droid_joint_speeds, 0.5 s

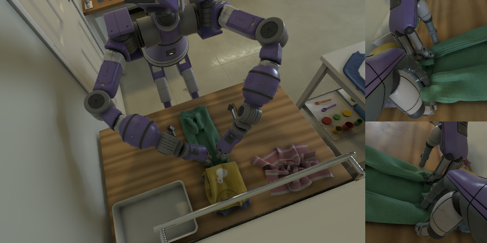R joints 114 35 -96 83 103 -44 -32, 580 -57 25, 0 0 -100, 34 94 0, 29, tips 15 25 124, 21 69 125, 4 69 125, -13 70 121. L joints 135 28 -132 83 -43 24 137, 584 58 24, 0 0 -100, -41 91 0, 30, tips 15 -25 124, 21 -69 125, 4 -69 125, -13 -70 122. Torso joints 329. Base. Camera 872 -128 872, -50 6 -86, 32 94 -11

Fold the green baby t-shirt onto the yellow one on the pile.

[-0.03, 0.00, 0.00, -0.02, -0.01, 0.01, -0.02, 0.70, 0.000, 0.000, 0.000, 0.000, 0.000, 0.000, 0.000, 0.000, 0.000, 0.000, 0.000, 0.000, -0.02, 0.00, 0.00, -0.01, 0.00, -0.01, -0.01, 0.69, 0.000, 0.000, 0.000, 0.000, 0.000, 0.000, 0.000, 0.000, 0.000, 0.000, 0.000, 0.000, 0.000, 0.000, 0.000, 0.000]
